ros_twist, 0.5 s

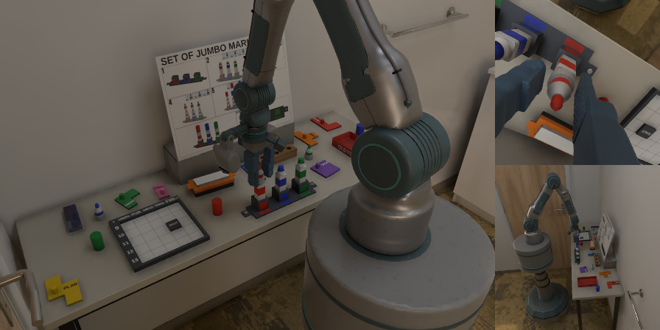R 416 -25 108, 1 0 -100, -2 100 0, 36. Base. Camera -233 610 784, 60 -56 -57, -70 -72 -2

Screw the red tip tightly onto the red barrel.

twist: {linear: {x: -0.027, y: -0.020, z: 0.000}, angular: {x: 0.00, y: -0.01, z: 2.04}}
gripper: {position: 0.036}
cmd_vel: {linear: {x: 0.000, y: 0.000}, angular: {z: 0.000}}
